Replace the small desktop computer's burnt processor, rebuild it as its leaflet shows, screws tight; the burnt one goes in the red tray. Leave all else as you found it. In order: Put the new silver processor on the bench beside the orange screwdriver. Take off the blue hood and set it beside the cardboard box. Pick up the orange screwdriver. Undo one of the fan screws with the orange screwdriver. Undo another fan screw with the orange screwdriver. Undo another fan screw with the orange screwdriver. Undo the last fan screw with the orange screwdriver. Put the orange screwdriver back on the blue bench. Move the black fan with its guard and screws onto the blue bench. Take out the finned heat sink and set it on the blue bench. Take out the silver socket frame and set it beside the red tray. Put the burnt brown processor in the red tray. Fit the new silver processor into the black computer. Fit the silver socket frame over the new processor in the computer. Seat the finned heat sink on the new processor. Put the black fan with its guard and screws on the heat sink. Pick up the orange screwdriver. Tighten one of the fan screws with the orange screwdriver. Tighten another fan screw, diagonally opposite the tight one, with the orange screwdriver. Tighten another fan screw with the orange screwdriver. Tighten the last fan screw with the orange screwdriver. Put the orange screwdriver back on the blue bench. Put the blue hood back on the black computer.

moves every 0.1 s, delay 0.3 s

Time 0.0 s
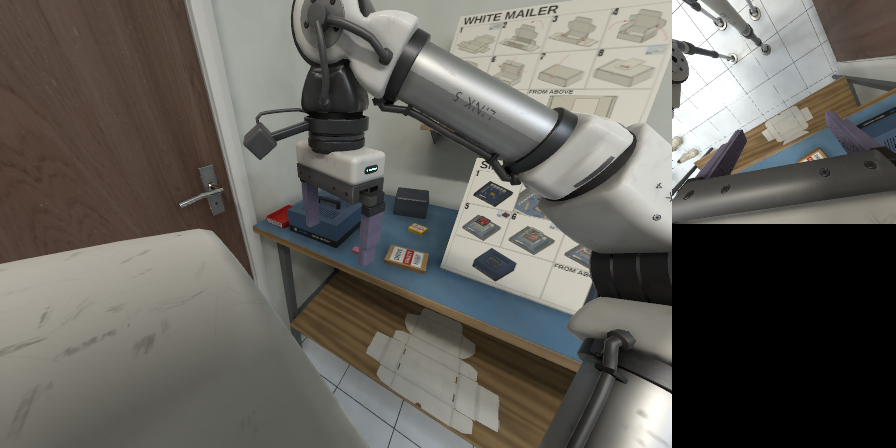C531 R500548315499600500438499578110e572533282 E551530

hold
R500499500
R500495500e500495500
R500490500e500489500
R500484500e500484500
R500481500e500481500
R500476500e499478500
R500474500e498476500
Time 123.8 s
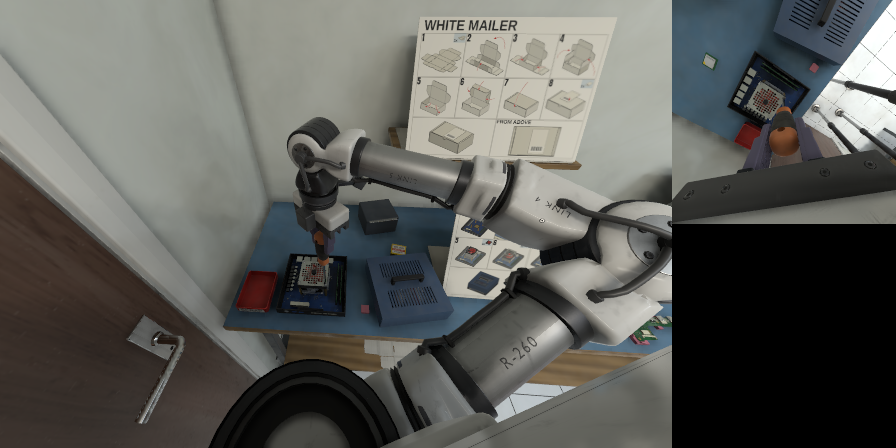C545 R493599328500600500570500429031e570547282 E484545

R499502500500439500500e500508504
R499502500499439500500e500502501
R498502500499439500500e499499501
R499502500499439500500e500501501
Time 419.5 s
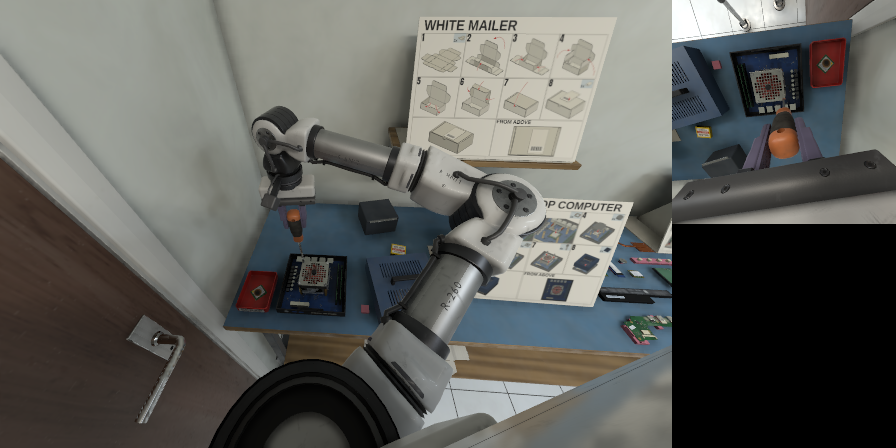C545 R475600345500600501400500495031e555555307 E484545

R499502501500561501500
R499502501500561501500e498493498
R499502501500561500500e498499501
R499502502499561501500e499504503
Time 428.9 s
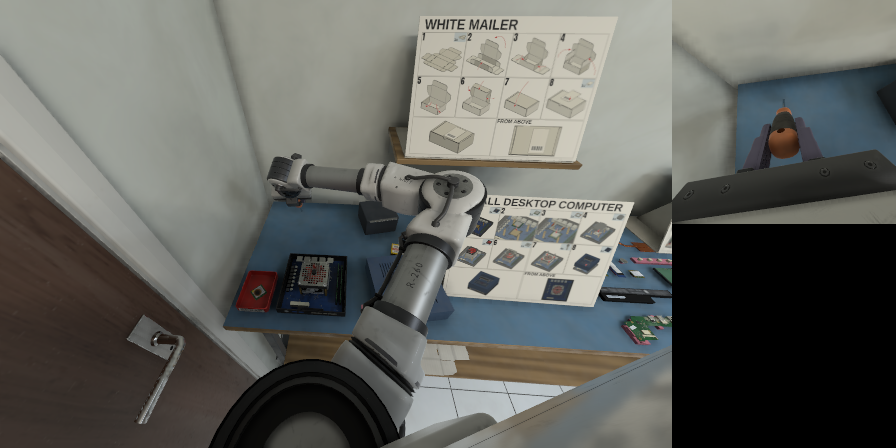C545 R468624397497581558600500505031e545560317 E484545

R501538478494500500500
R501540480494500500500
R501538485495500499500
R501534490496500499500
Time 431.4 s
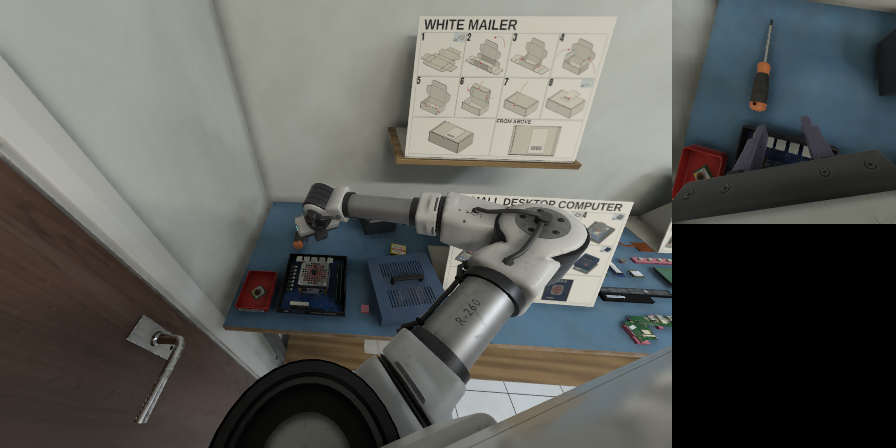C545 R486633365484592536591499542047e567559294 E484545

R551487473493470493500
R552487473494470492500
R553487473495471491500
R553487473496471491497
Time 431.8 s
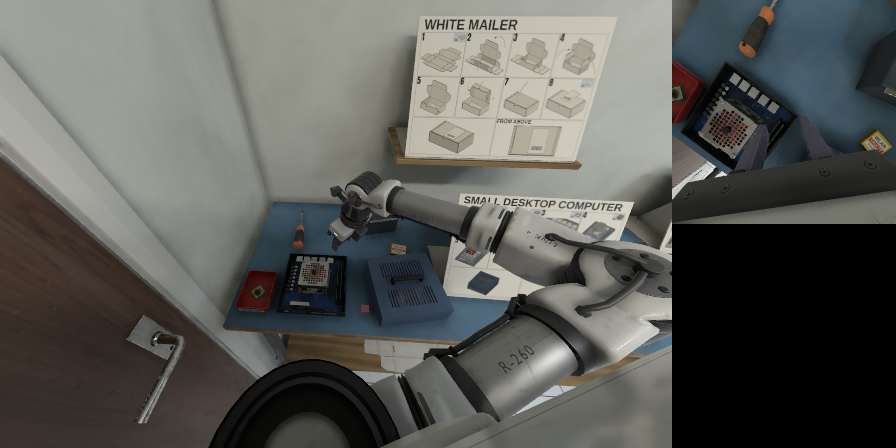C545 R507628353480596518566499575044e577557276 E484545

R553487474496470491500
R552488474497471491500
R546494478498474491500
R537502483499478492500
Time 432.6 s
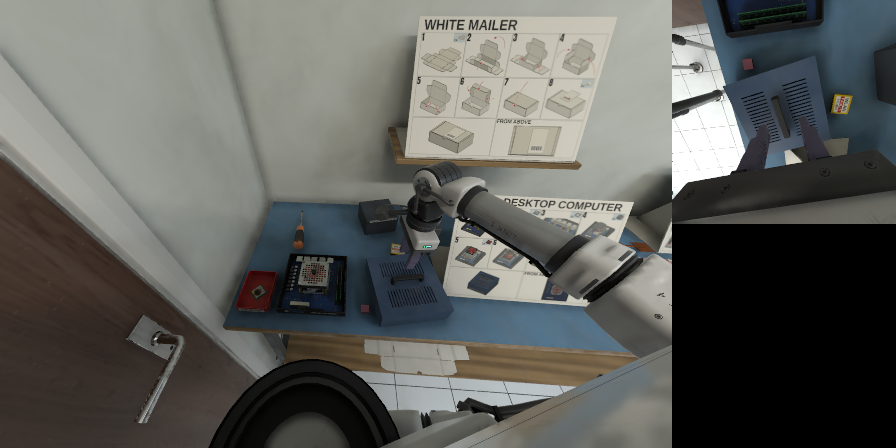C545 R547620333499600500492500600041e582556250 E484545

R500512500
hold
hold
hold
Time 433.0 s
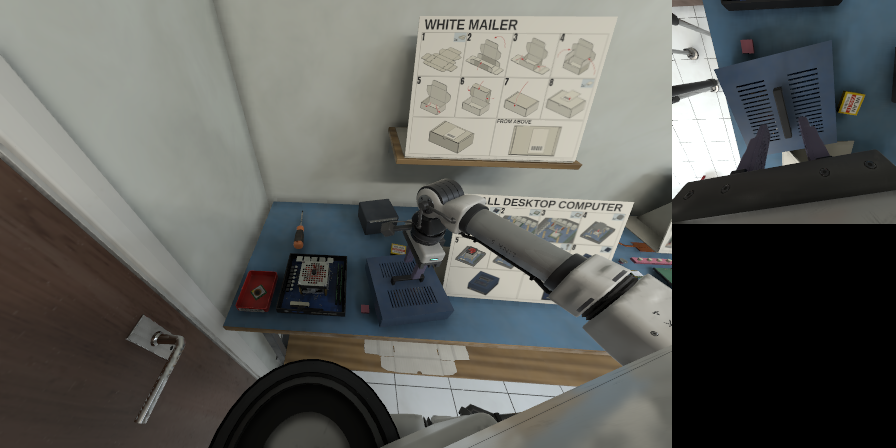C545 R550628331500600500487500599041e583560248 E484545

hold
R500506500
R501513500
R500517500
R500517500
R500516501
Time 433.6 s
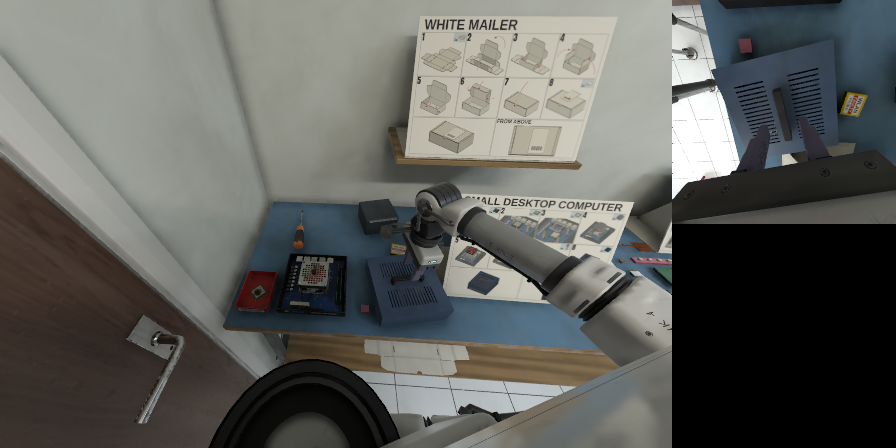C545 R550630331500600500487500599041e583560249 E484545

R500514500
R501512500
R500511500
R500507500
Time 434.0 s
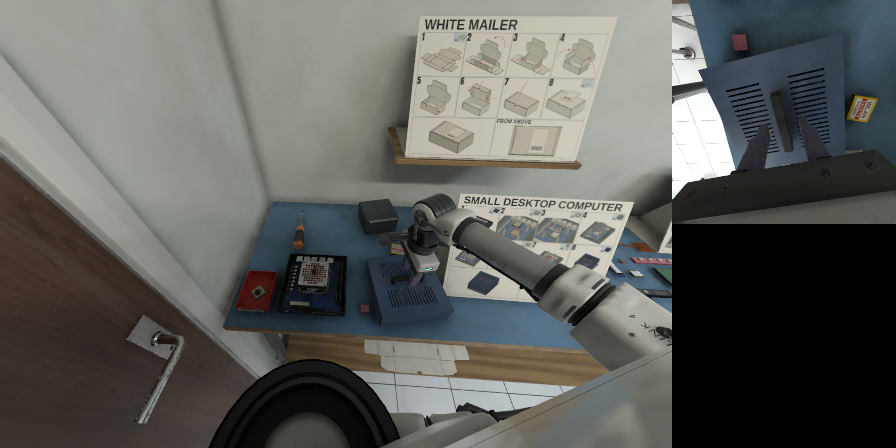C545 R550637331500600500487500599041e584564249 E484545

hold
hold
R500500500500500500460
hold
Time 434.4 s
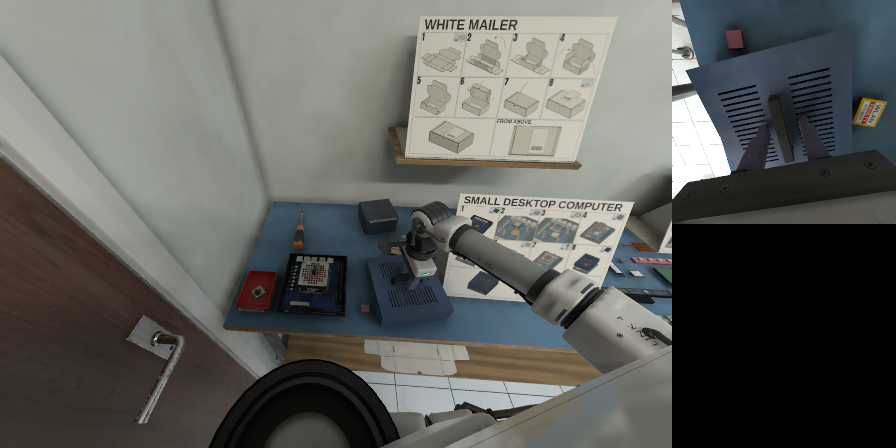C545 R550642331500600500487500599041e584566250 E484545

hold
hold
hold
hold
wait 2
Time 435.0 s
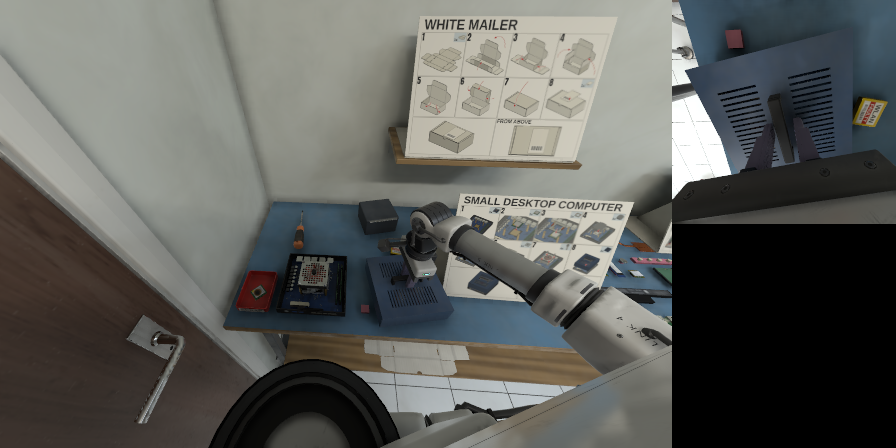C545 R550642331500600500487500599020e584566250 E484545

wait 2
R500491500
R498480500
R491469501500501500500
R481463501
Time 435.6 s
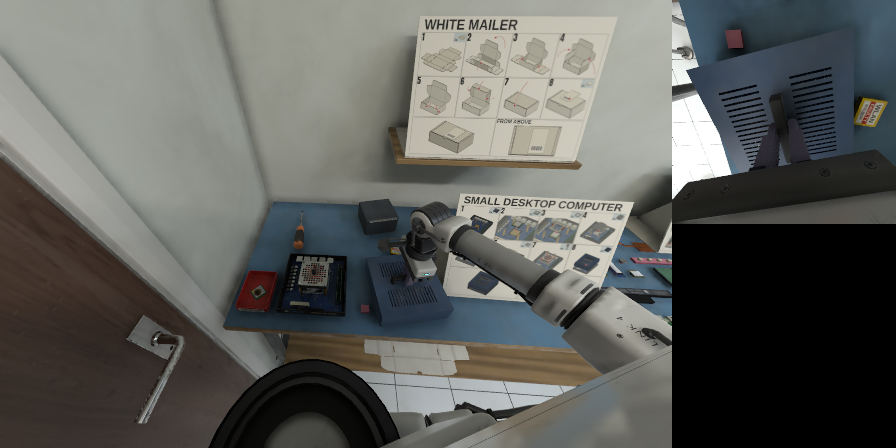C545 R550641331500600500488500599013e584566250 E484545

R466468503500502500500
R454477503500503500500
R448483504500504500500
R447484504500504500500
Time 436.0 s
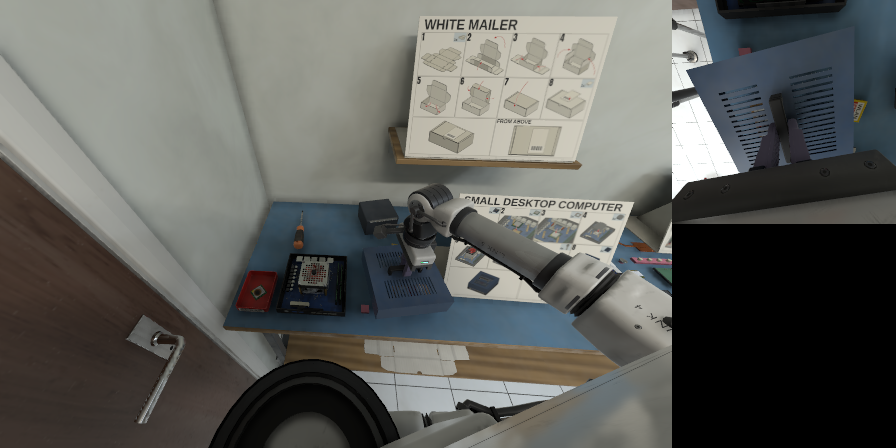C545 R545629332500600500489500599013e583560250 E484545

R447485504500504500500
R447485503500504501500
R447485504501504501500e484490537
R447485504501503500500e485503542
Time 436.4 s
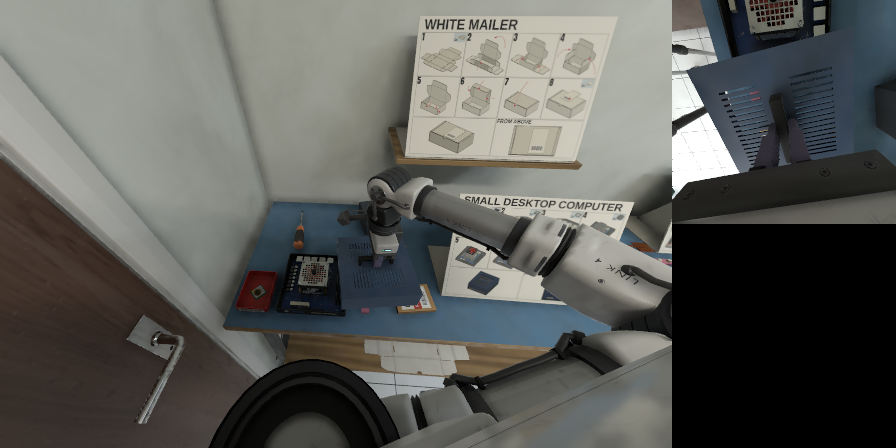C545 R523621334501600500495500600013e579553262 E484545

R448486504500503500500e481503544
R450489504500504500500e477496541
R458499503500503500500
R469511502500502501500
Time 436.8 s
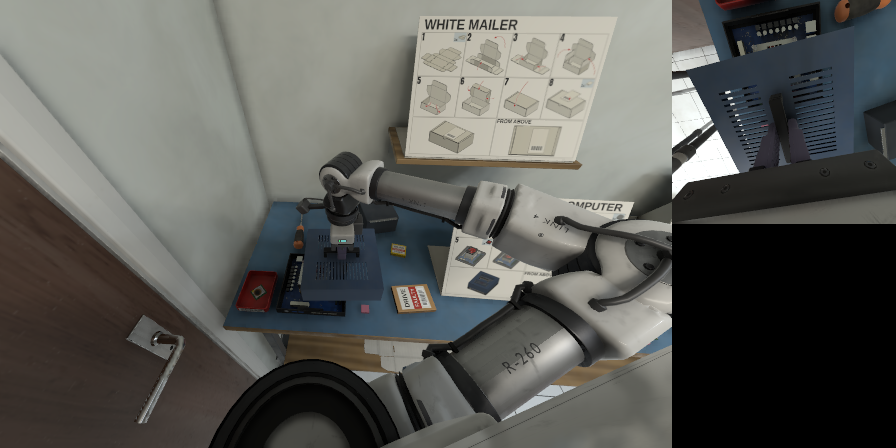C545 R501615335501600500500500600013e573550279 E484545

R483522502
R493528501
R498530500
R500529499
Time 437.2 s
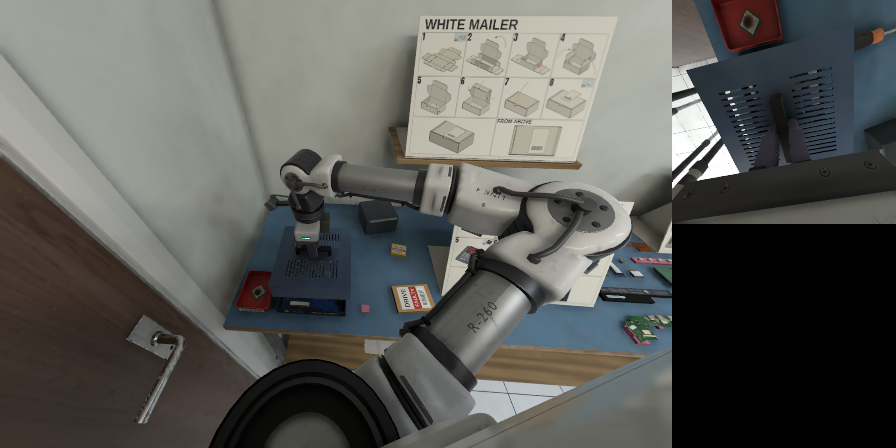C545 R485617337500600500505500600013e564549293 E484545

R501522500
R501515500
R500509500
R500507499
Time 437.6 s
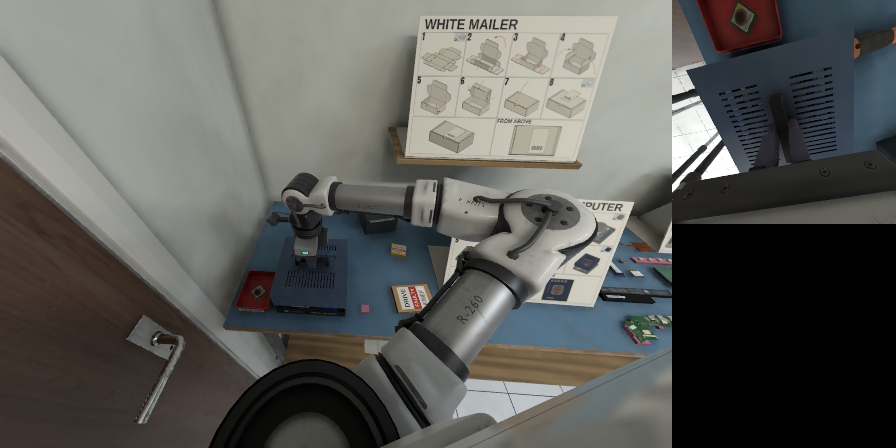C545 R484629337500600500505500600013e564554297 E484545

R500503500
hold
hold
hold
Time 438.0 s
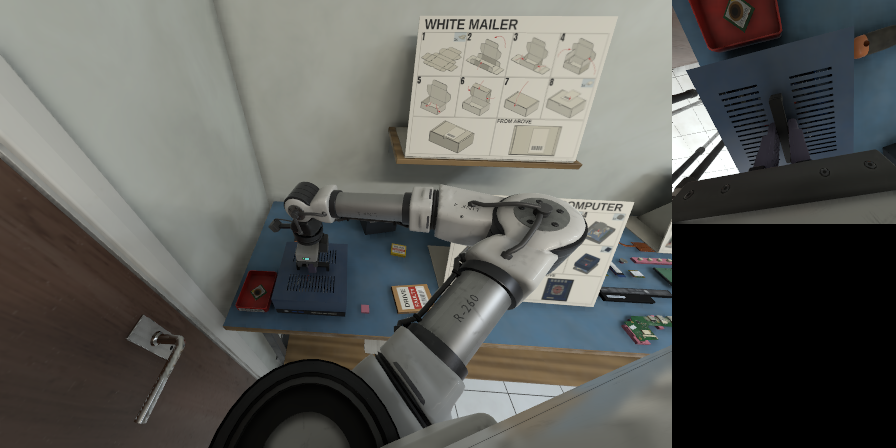C545 R484634337500600500505500600013e564557298 E484545

hold
R500501500
R500503500
R500505500
R500507500
R500509500
R500511500
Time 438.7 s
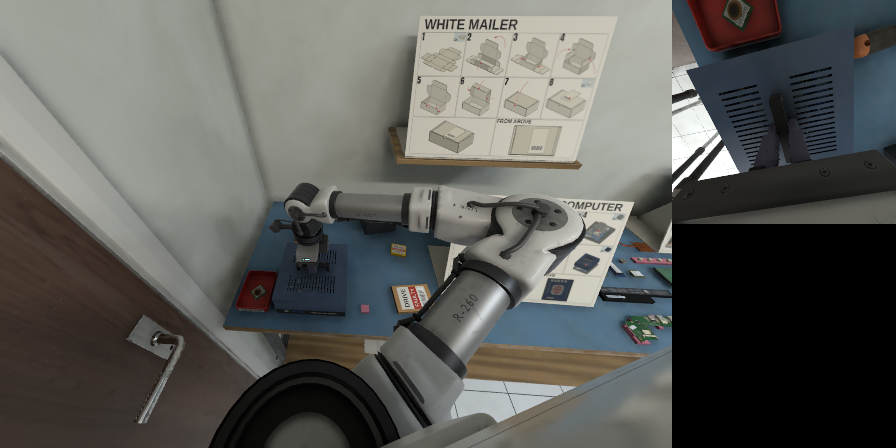C545 R484634337500600500505500600013e564557299 E484545

R500511500500500500500
hold
R500507499
R500503499
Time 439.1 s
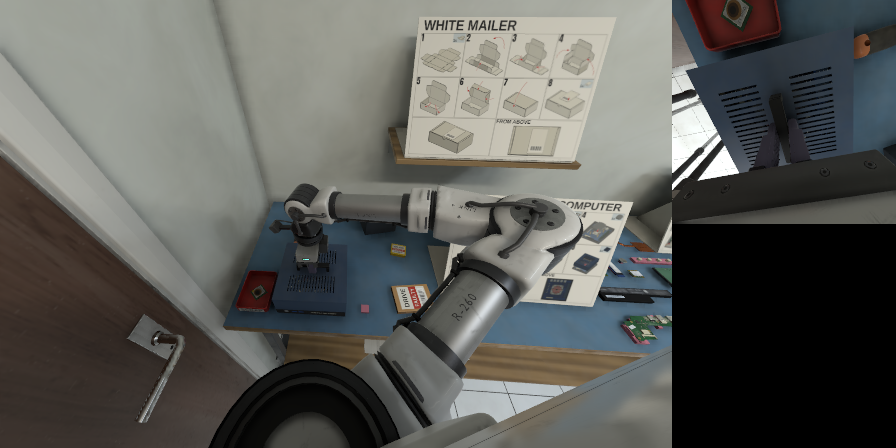C545 R484635337500600500505500600013e563558299 E484545

R500500499
R500498499
R500497499
hold
hold
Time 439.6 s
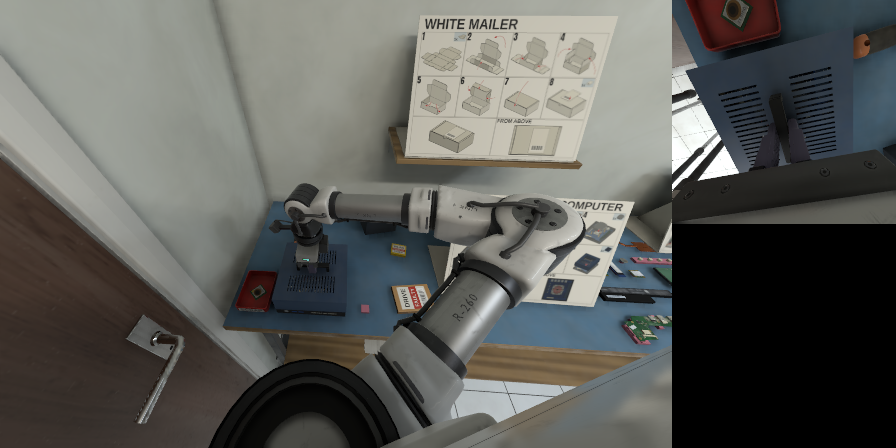C545 R484634337500600500505500600013e564557298 E484545

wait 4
R500499500500500500500
hold
hold
hold
R500500499500500500531
hold
hold
hold
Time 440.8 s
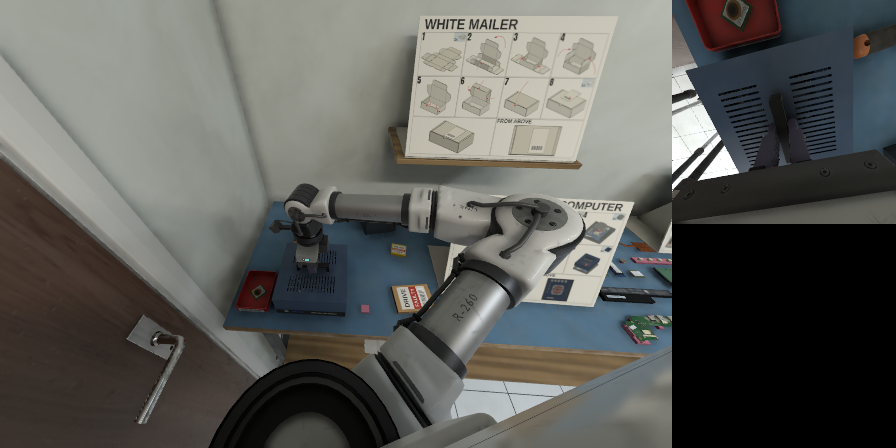C545 R484634337500600500505500600013e564557299 E484545

hold
hold
R500496500
R500487500
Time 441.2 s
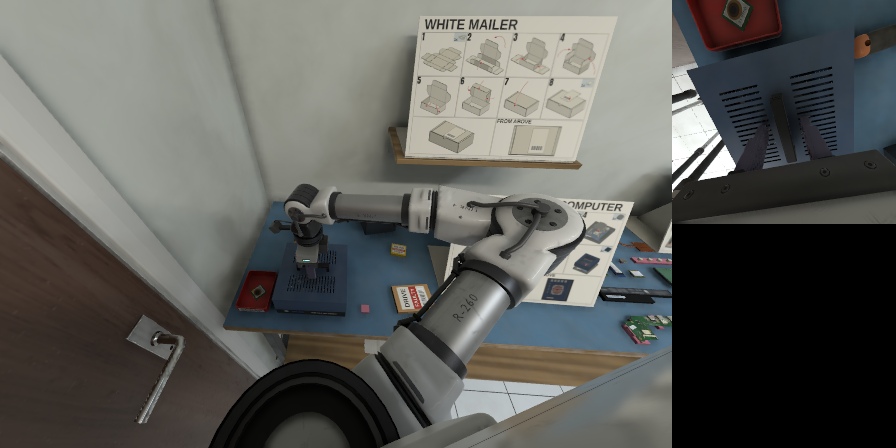C545 R484634337500600500505500600044e564557299 E484545

R500476499
R501464497
R502458491500500500508
R504459478e508488481
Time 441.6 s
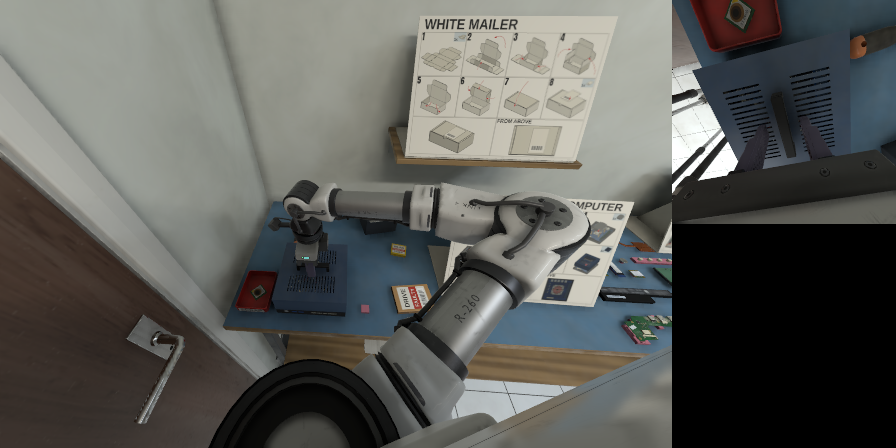C545 R484631337500600500505500600044e564556298 E484545

R506464465499500500516e515502479
R508468458e516503476
R509472457499500500512
R509475458
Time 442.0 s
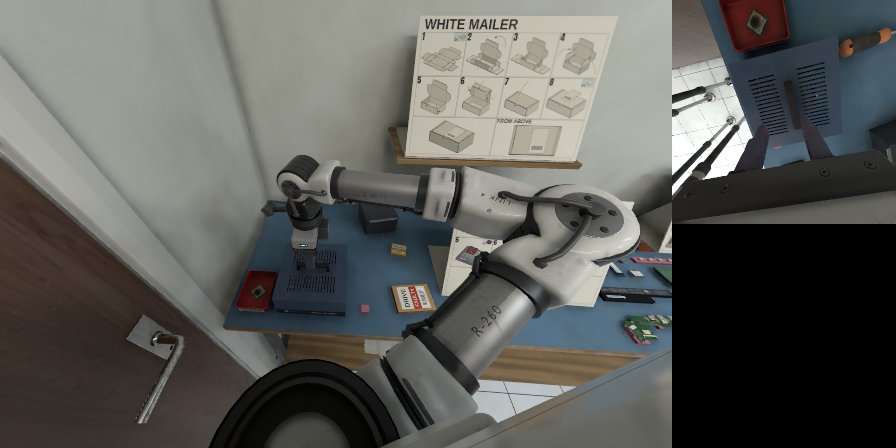C545 R485614330500600501505499600048e565549292 E484545

R508478464
R505484473
R503491483
hold
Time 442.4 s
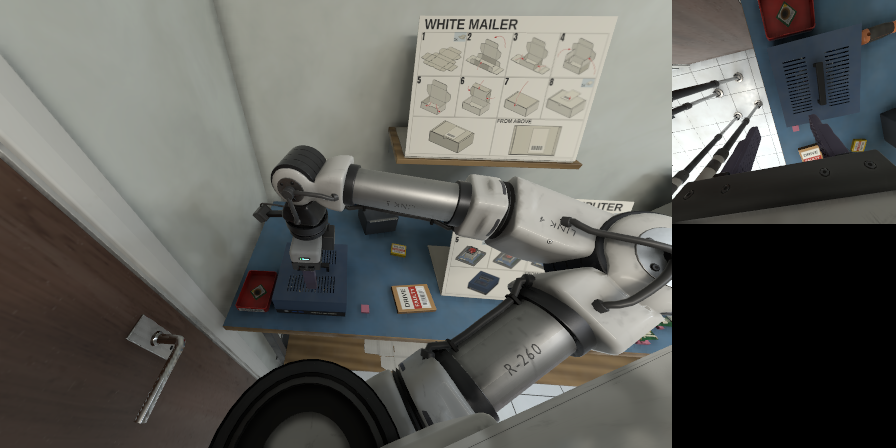C545 R489602313500600501505499600067e572549281 E484545

R501499498500500500503
R500500500
hold
hold
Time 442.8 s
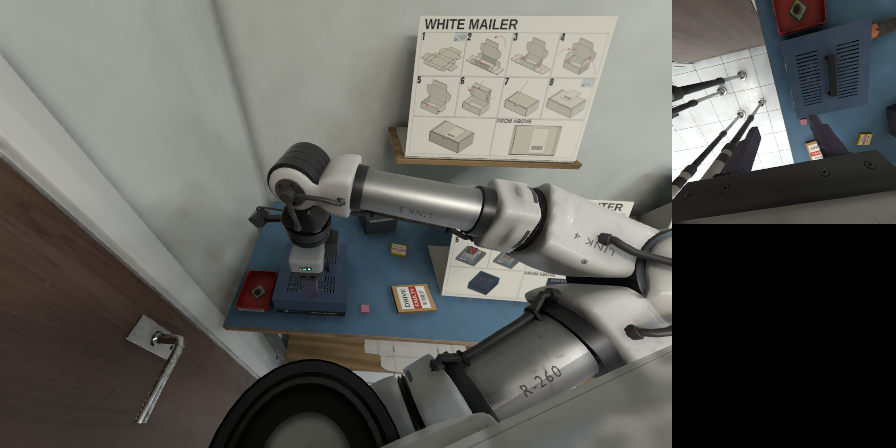C545 R490599307500600500505500600067e574548275 E484545

hold
hold
hold
hold
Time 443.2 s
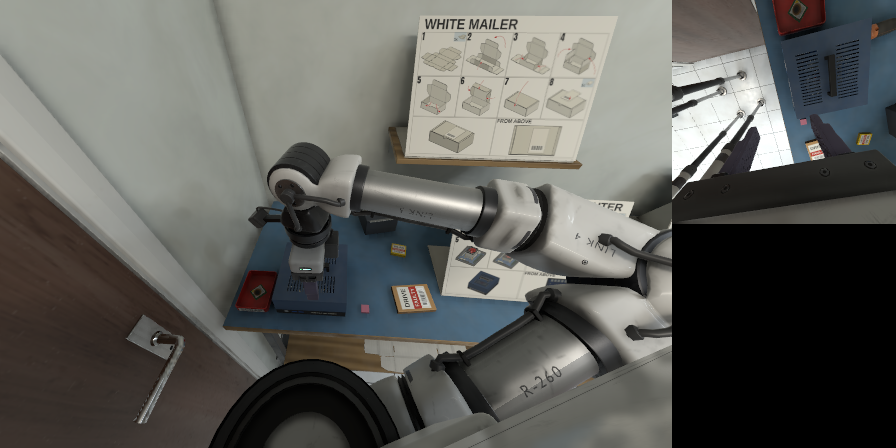C545 R490599307500600500505500600070e574548275 E484545

hold
hold
hold
hold
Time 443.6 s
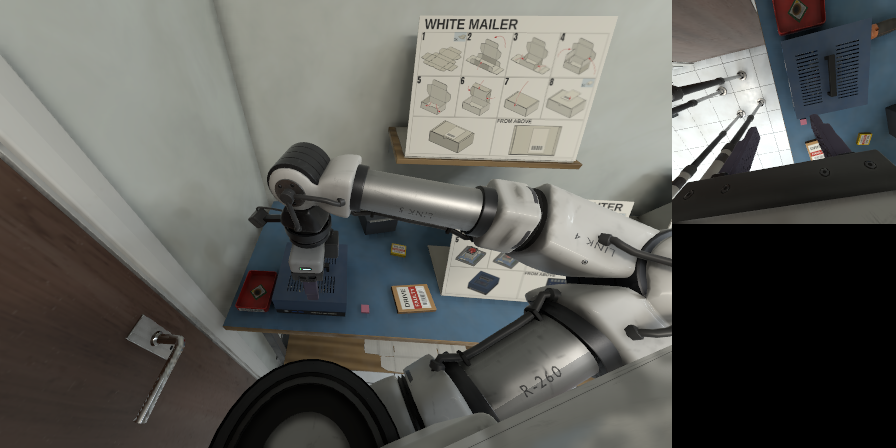C545 R490599307500600500505500600070e574548275 E484545

hold
hold
hold
hold
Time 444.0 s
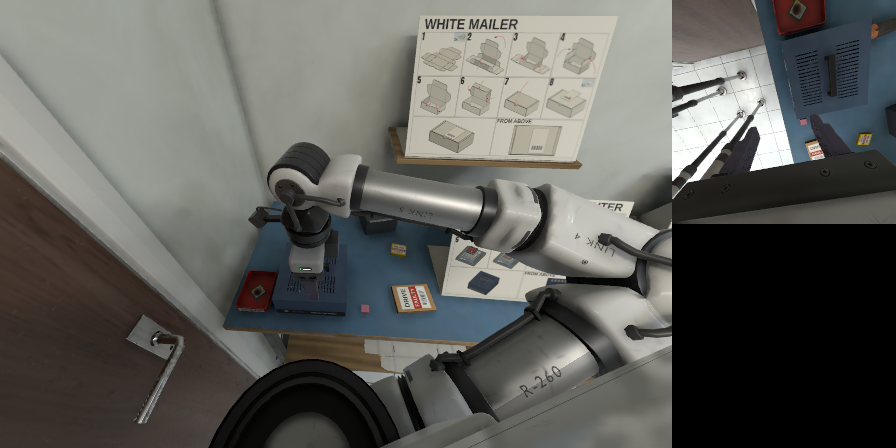C545 R490599307500600500505500600070e574548275 E484545

done
